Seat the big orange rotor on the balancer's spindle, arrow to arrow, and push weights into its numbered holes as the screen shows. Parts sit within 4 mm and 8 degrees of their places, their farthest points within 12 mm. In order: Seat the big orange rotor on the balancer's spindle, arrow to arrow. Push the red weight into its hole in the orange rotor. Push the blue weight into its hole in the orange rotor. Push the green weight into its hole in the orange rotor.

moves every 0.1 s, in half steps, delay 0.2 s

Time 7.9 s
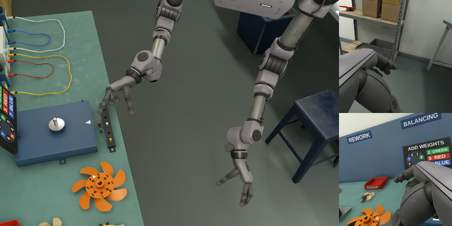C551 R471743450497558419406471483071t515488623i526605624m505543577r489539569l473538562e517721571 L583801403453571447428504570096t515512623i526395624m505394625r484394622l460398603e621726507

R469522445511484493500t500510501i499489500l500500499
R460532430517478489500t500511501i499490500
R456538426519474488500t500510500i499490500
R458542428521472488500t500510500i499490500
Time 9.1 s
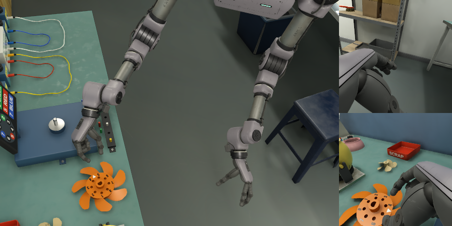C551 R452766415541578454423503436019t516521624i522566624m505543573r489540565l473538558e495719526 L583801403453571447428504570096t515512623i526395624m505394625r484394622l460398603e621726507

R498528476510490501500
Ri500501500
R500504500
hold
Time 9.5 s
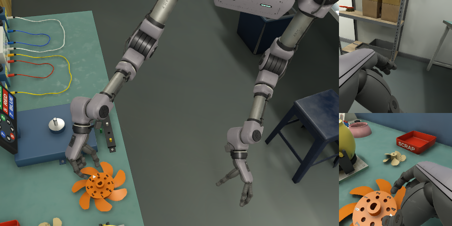C551 R451773407547582466430510429027t515517624i523575625m505543574r489540566l473537560e492711506 L583801402453571447428504570096t515512623i526395624m505394625r484394622l460398603e621726507

hold
hold
R513514489
R524528478
R533536469
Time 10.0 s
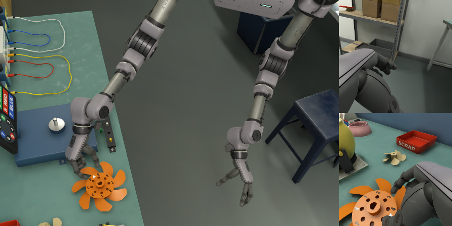C551 R450773407546582466430510429027t515517624i523575626m505543574r489540566l473537560e492711505 L583801403453571447428504570096t515512623i526395624m505394625r484394622l460398603e621726507

R531534471t500502500i500499500
R522528478t500503500i500498500
R515520487t500510499i499491499m500500498r500500498l500500498
R509510493t500502500i500498500m500501500r500499500l500500499
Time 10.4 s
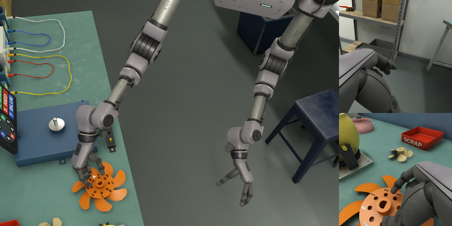C551 R456779402546582466430510429027t515517624i523575626m505543574r489540566l473537560e496709497 L583801403453571447428504570096t515512623i526395624m505394625r484394622l460398603e621726507

R504506496t500503500i500497500m500500501r500500501l500500501
Rt500502500i500497500m500500501r500500501l500500501
R500500500t500503500
Rt500504500i500496500
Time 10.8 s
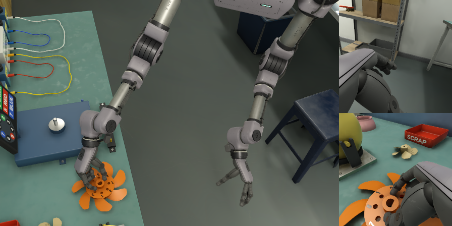C551 R458782400546582466430510429019t515523624i523570625m505544574r489540566l473537559e497707494 L583801403453571447428504570096t515512623i526395624m505394625r484394622l460398603e621726507

Rt500499500i500497500
Rt500507498i499493498m500500499r500500499
Rt502520494i499482493m500500497r500500497l500500498
Rt503532489i498472488
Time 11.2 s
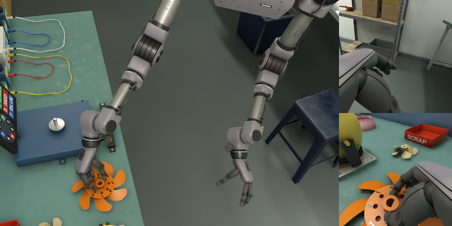C551 R458782400546582466430510429016t515524624i522567625m505544574r489540566l473538560e497707494 L583801403453571447428504570096t515512623i526395624m505394625r484394622l460398603e621726507

Rt504532488i498471487m500500497r500500497l500500497
R498496500t505532488m500500497r500500497
R498484500500502500500i497470486m500500497r500500497l500500498
R496468504500504500500m500500497r500500497l500500498
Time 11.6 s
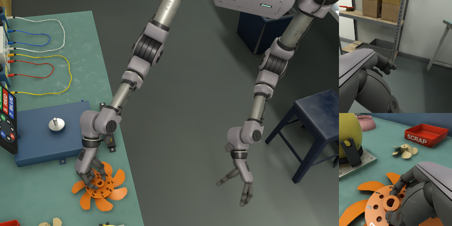C551 R458782400546582466430510429012t513527624i522565625m505544571r489540563l473538557e497707494 L583801403453571447428504570096t515512623i526395624m505394625r484394622l460398603e621726507

R493454511500514500500m500500497r500501497l500500498
R488446521500526500500
R483446529498536500500t509531488m500500497r500501498l500501498
R479450532498538500500
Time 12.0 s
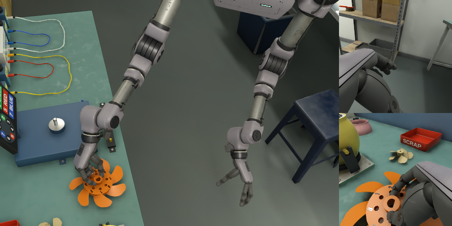C551 R457775401543582463425510434011t511528623i522565625m505544567r488541559l473538554e498711499 L583801403453571447428504570096t515512623i526395624m505394625r484394622l460398603e621726507

R475456536498540500500
R475462536500540498500t509531488m500501498r500501499l500501498
R475470538500540498500
R475472536500540500500
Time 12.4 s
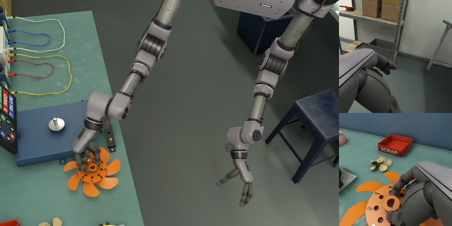C551 R452765408532582452410509457012t512527624i522565625m505544564r488541557l473539553e501718511 L583801403453571447428504570096t515512623i526395624m505394625r484394622l460398603e621726507

R475474536500540500500
R475476536500538500500
R475480536500538500500
R475480536500540500500
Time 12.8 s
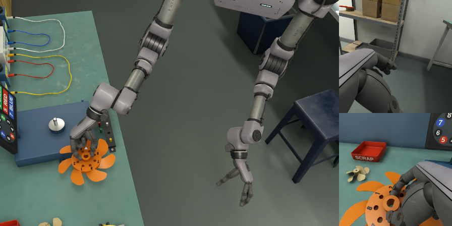C551 R447760415517582445402510483012t513527624i522565625m505545563r488542556l472539551e503721517 L583801403453571447428504570096t515512623i526395624m505394625r484394622l460398603e621726507

R477482534500540500500
R475484534500540500500
R475484534500538500500t509532487r500501499l500501500
R473484534500538500500
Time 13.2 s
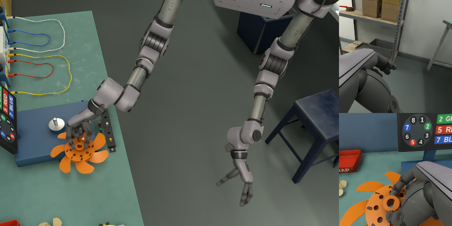C551 R441756423501582443401509511012t513527624i522565625m505545563r488542556l472539551e504722520 L583801403453571447428504570096t515512623i526395624m505394625r484394622l460398603e621726507

R475486534500538500500
R473486534500540500500
R473488536500540500500
R473488536500538500500
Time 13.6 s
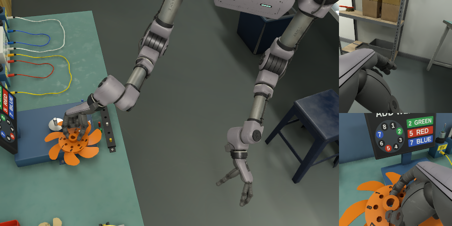C551 R435753430486582444408510538012t514527624i522565625m505545563r488543555l472540551e503721519 L583801403453571447428504570096t515512623i526395624m505394625r484394622l460398603e621726507

R473490536500540500500
R471490536502540500500
R469492535502540500500
R466492539500540500500
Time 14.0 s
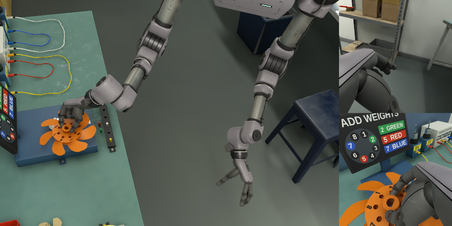C551 R429751438471581450422510562012t514527624i522565625m505545563r488543555l472540551e502720518 L583801403453571447428504570096t515512623i526395624m505394625r484394622l460398603e621726507

R464496541500540500500
R464500543500540500500
R464504541500536500500
R466510539500534500500
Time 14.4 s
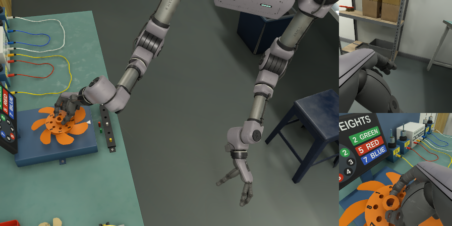C551 R421750446458582460442510581012t514527624i522565625m505545563r488543555l472540551e498718514 L583801403453571447428504570096t515512623i526395624m505394625r484394622l460398603e621726507

R475518530502526500500
R486522517502516500500
R493518507
hold
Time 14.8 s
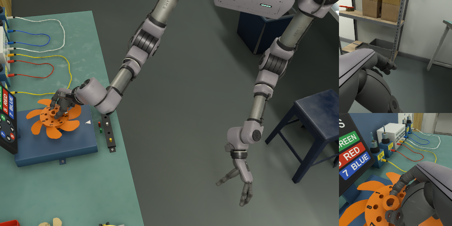C551 R415752454450582470460510591012t514527624i522565625m505545563r488543555l472540551e494715512 L583801403453571447428504570096t515512623i526395624m505394625r484394622l460398603e621726507

hold
hold
hold
R500502500498504500500
R500506500498508500500
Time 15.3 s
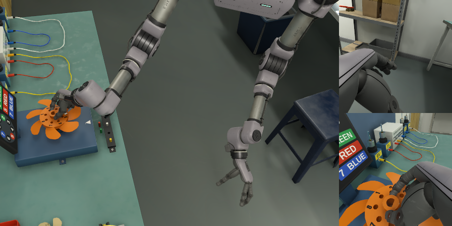C551 R415754454450582471462509592012t514527624i522565625m505545563r488543555l472540551e494715511 L583801403453571447428504570096t515512623i526395624m505394625r484394622l460398603e621726507

R500510500498508500500
R500512500
R500514502t509532488
R502512502
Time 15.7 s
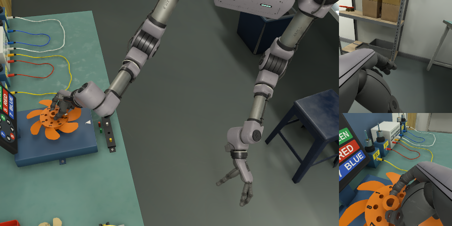C551 R415755454449581472466510593012t514527624i522565625m505545563r488543555l472540551e494715510 L583801403453571447428504570096t515512623i526395624m505394625r484394622l460398603e621726507

R504512502
R504516502
Rt505532487
hold
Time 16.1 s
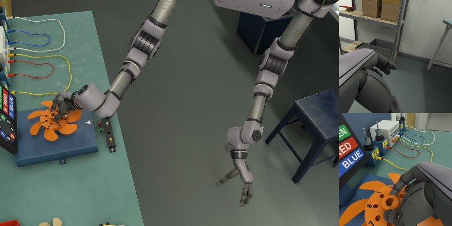C551 R415757454448581472466511594013t517527624i522565625m505545563r488543555l472540551e495715510 L583801403453571447428504570096t515512623i526395624m505394625r484394622l460398603e621726507

hold
R506516503500492498500
R508520505500484498500
R509522507500486496500t503531488
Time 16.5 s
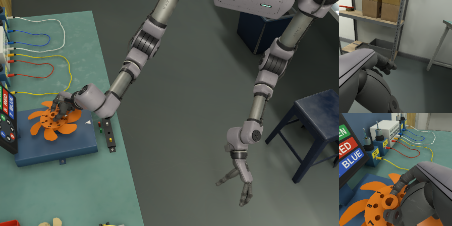C551 R414757455448581472466511593013t518527624i522565625m505545563r488543555l472540551e495715510 L583801403453571447428504570096t515512623i526395624m505394625r484394622l460398603e621726507

R508524505
hold
hold
R506514503
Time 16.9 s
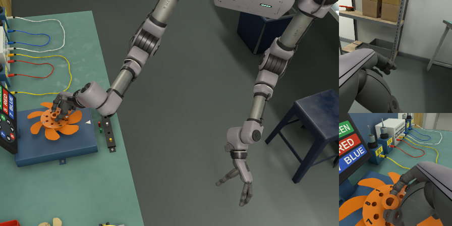C551 R415759455451581468459511591013t518527624i522565625m505545563r488543555l472540551e495717514 L583802403453571447428504570096t515512623i526395624m505394625r484394622l460398603e621726507

R506514503
hold
R506520501
R504526500t502532487
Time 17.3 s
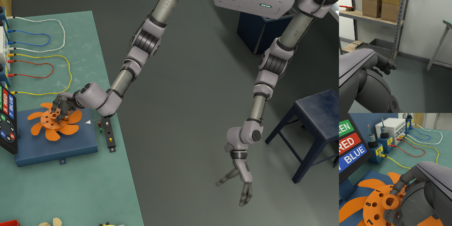C551 R415759455451581468459511591013t517527624i522565625m505545563r488543555l472540551e495717514 L583801402453571447428504570096t515512623i526395624m505394625r484394622l460398603e621726507

R504532500
R504534502
R506534503
R508534503
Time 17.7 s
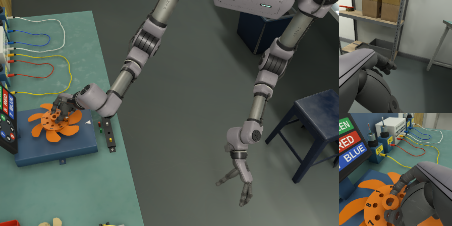C551 R415761455451581468459511591013t516527624i522565625m505545563r488543555l472540551e495716513 L583801402453571447428504570096t515512623i526395624m505394625r484394622l460398603e621726507

R508534505
R510532505
R510526505502500498500
hold
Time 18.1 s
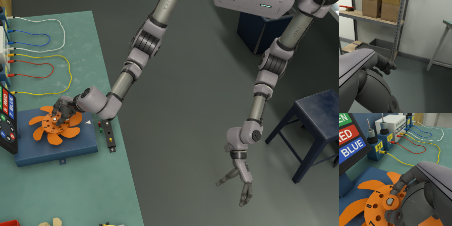C551 R415765455451581468459511591013t515527624i522565625m505545563r488543555l472540551e496716513 L583801402453571447428504570096t515512623i526395624m505394625r484394622l460398603e621726507

L506500503
hold
hold
R508518505502502496500
R506512503502504496500
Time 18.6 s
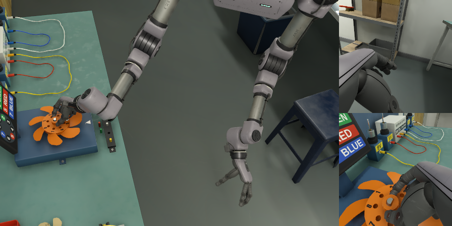C551 R415765455450580468459511591013t516527624i522565625m505545563r488543555l472540551e496717513 L583801402453571447428504570096t515512623i526395624m505394625r484394622l460398603e621726507

R504508500500508496500
R504504500500510496500
R504504500500508498500
R504504500
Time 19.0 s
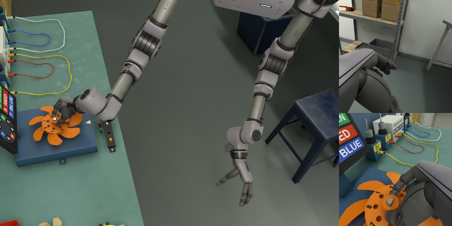C551 R415764454450581470462511592012t514527624i522565625m505545563r488543555l472540551e496716511 L583801403453571447428504570096t515512623i526395624m505394625r484394622l460398603e621726507

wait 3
Rt504524492i498477491
Rt501508498i499492498
Rt500499500i500501500
hold
Rt500499500
